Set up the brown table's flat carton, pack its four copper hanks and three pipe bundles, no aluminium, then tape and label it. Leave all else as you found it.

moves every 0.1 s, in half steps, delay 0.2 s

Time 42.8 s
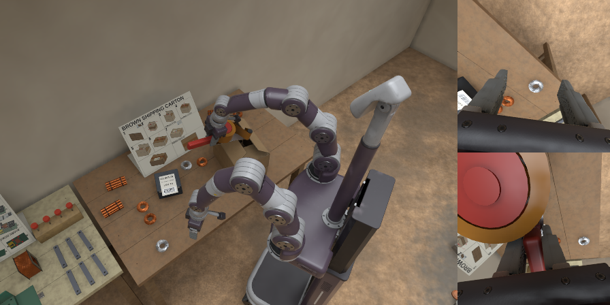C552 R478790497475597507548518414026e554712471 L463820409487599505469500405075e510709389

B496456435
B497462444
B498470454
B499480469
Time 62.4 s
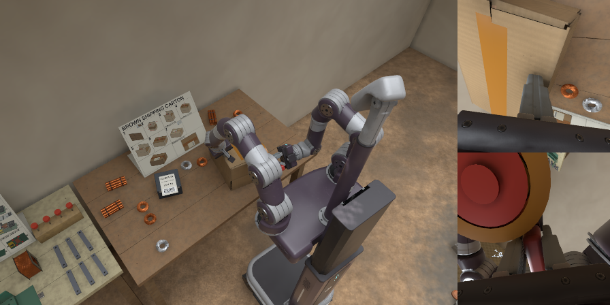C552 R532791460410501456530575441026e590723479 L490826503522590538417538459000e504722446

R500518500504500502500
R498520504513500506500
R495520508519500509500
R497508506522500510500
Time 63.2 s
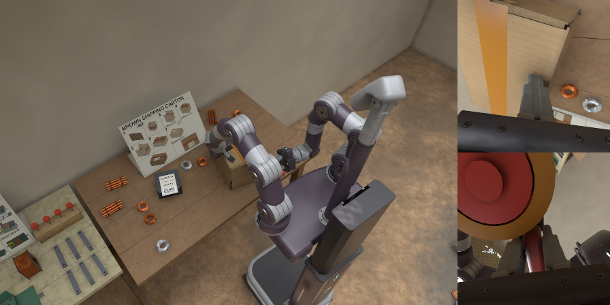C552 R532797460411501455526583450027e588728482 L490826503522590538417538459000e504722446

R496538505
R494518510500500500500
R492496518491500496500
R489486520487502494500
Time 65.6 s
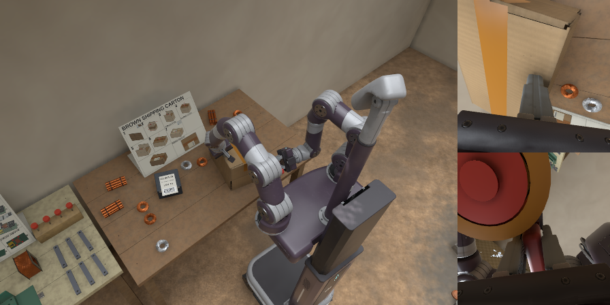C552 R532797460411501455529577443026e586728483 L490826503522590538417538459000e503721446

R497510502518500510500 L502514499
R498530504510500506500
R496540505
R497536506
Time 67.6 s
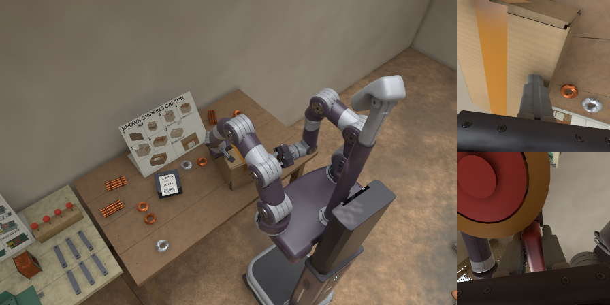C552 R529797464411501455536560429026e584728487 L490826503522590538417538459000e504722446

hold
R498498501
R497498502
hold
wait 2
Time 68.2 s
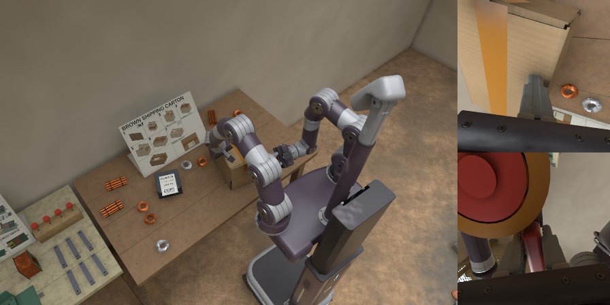C552 R529798465411501455536560429026e584729487 L490826503522590537417538459000e504722446

R505496488510500506500
R510496478520500511500
R513496474526500513500
R512496477526500513500
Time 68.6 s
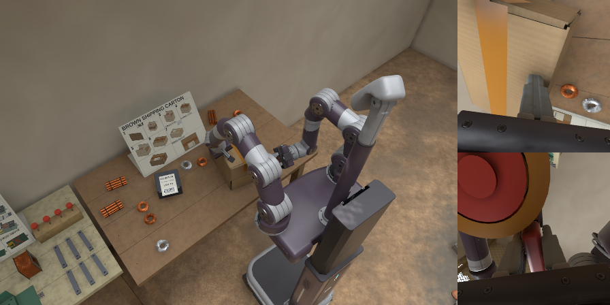C552 R529797463411501455535565432026e584728487 L490826503522590537417538459000e504721446

R504500491520500511500
R495508508514498508500
R490512515510498506500
R491510517513500506500
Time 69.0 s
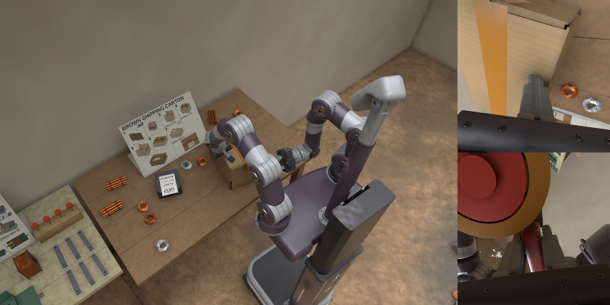C552 R531797460410501456529577443026e585728483 L490826503522590538417538459000e504722446

R494500513519502509500
R497496506523502512500
R498510504519500509500
R498528504513500506500
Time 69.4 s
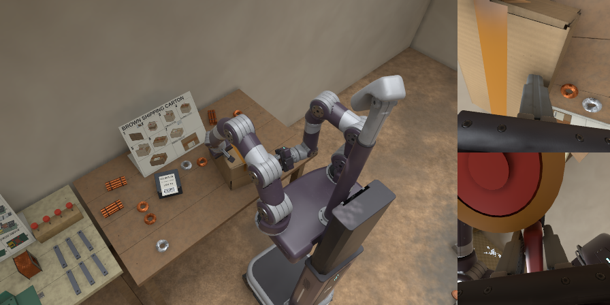C552 R530799462411501455526582450030e585730485 L490826503522590538417538459000e504722446

R496540505510500506500
R496538505
R493518511500502500500
R491496519492502495500
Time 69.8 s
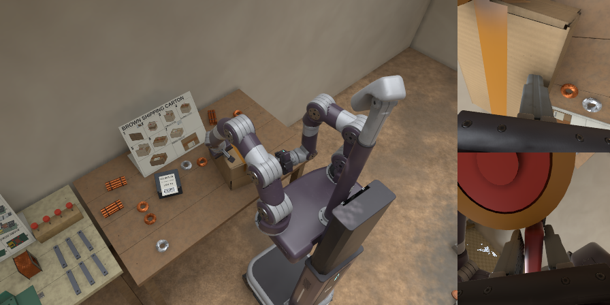C552 R530805462411500455523586454032e583736487 L490826503522590538417538459000e504722446

R491486519489500493500
R491484519486500492500
R491484519483502491500
R491486519483502491500
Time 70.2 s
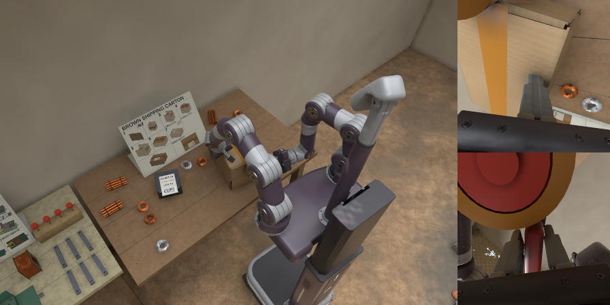C552 R529806465411501455527581448032e582737489 L490826503522590538417538459000e504722446

R490488518482500492500
R490486515482500492500
R500478500484500493500
R509472481484500493500
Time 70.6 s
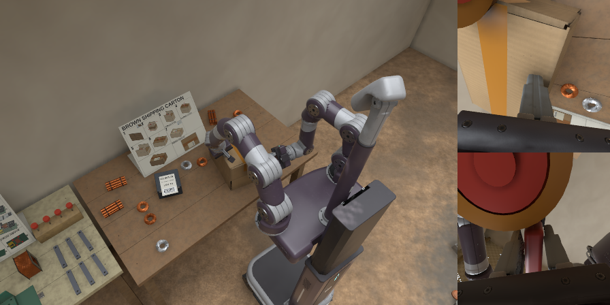C552 R527803468411501455533570437031e582734490 L490826503522590538417538459000e504722446

R509478481
R504490491497500499500
hold
hold
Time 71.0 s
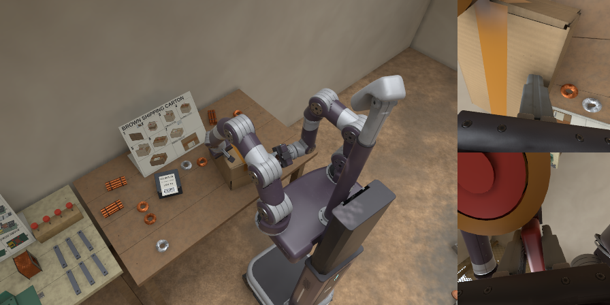C552 R528798466411501455536560429026e584729488 L490826503522590538417538459000e504722446

R503498485510498508500
R505496469515496514500
R506494464517494513500
R506494466517494513500
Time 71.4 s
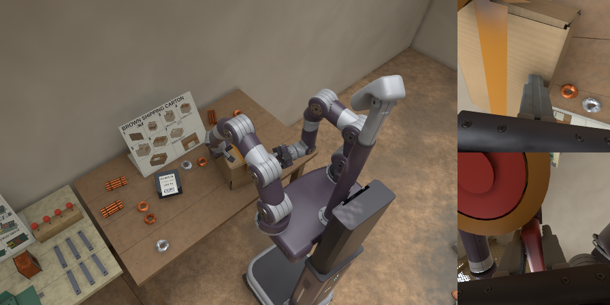C552 R529798464411500454535564432026e584730487 L490826503522590537417538459000e504721446

R502498480520496514500
R500502496525500515500
R498502504527500514500
R498502504526500513500
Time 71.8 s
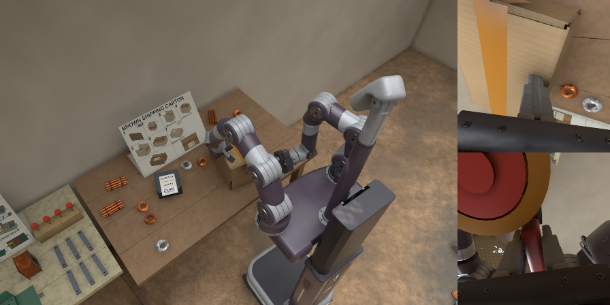C552 R529798458412497452531574440026e583731484 L490826503522590538417538459000e504722446

R498502504519500509500
hold
hold
hold
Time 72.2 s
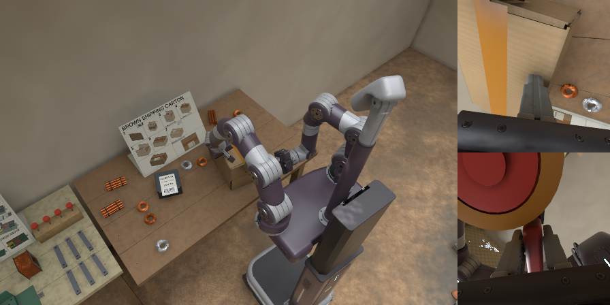C552 R530799458413498451525584452029e583731484 L490826503522590538417538459000e504722446

R496514505
R496530505
R499536505
R497530506503502501500
R492508518492502495500
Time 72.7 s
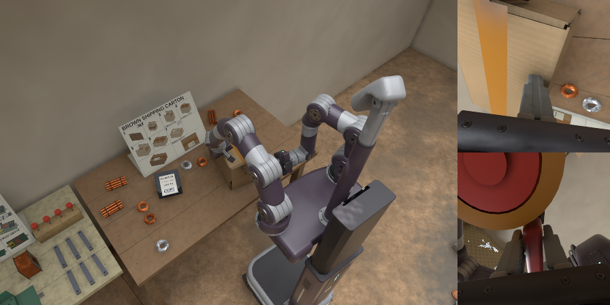C552 R529802458413498451525584452029e582735485 L490826503522590538417538459000e504722446

R485486530482500490500
R483476533480500489500
R483476533481502491500
R485480530482502492500
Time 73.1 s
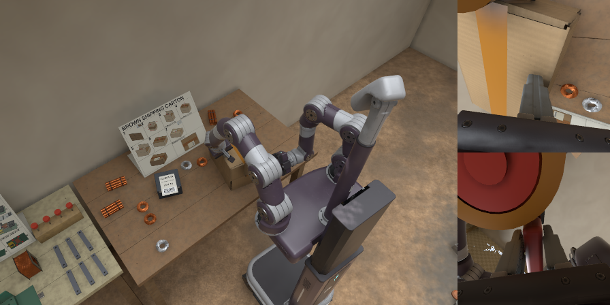C552 R528804461413498451529579445029e580737488 L490826503522590538417538459000e504722446

R486484524484502493500
R490492518492500498500
R494498510500500500500
hold
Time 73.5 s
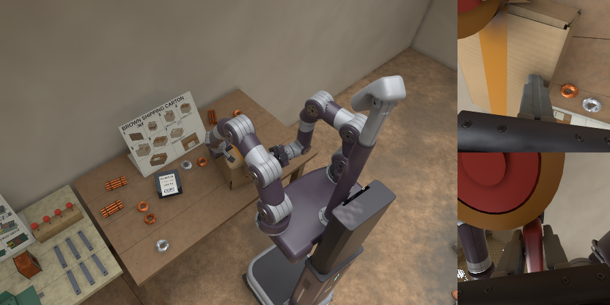C552 R525801466412497452534567434029e581734490 L490826503522590538417538459000e504722446

R497500506 L503516498
hold
R499500503
R506498487501500502500
R517490469497500499500
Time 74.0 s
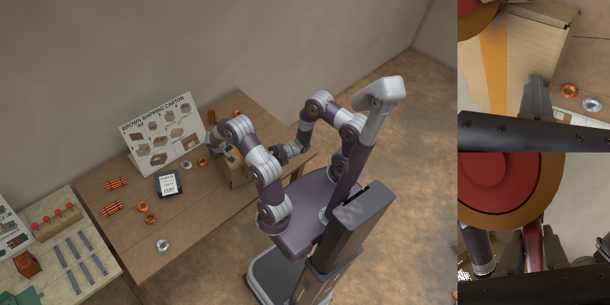C552 R525800467412497452536563431029e581733490 L490826503522590538417538459000e504722446

R521470457495500499500
R521454457496500498500 L503514498
R514466473
R506486490
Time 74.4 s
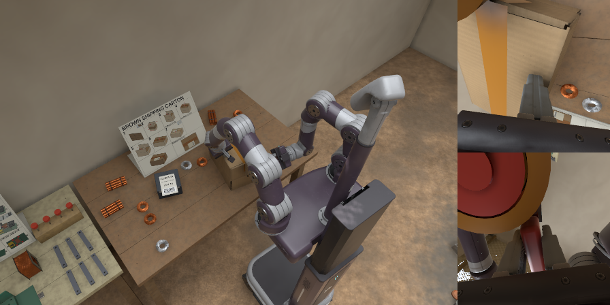C552 R527797462412497453536561429026e582730486 L490826503522590538417538459000e504721446

hold
R498498501
R500494500501500502500 L502510499
R501476495 L501496497
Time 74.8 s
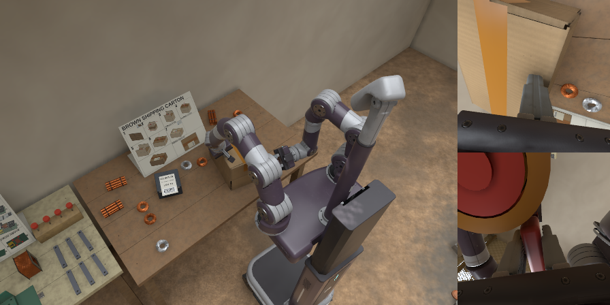C552 R529793459412497452537560429026e585726483 L490826503522590538417538459000e504721446

R506456490e513460483 L495476496e502500499
R507446484 L482458490
R504446491502500503500e516456484 L467454480499496503500e501488486
R480458537500510504500 L435478457491478517500
